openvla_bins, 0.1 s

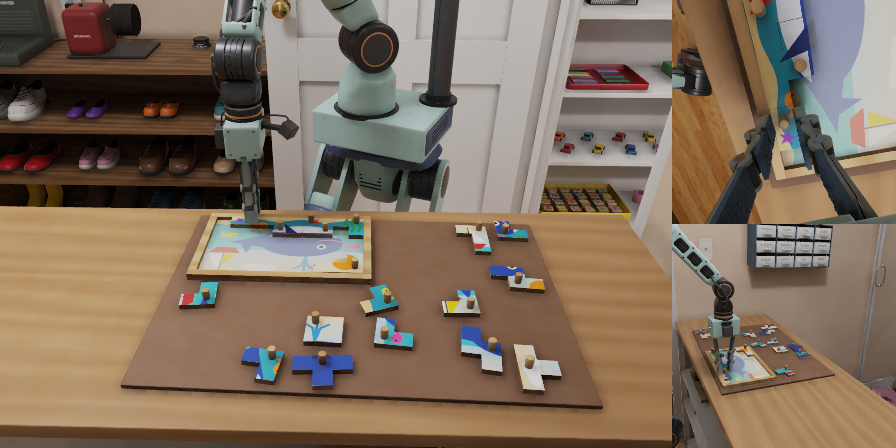R -158 -31 1107, 0 85 53, 2 53 -85, 24. Base. Camera 618, 0 -84 -54

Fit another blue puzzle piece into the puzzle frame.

130 124 124 128 128 128 45 128 128 128
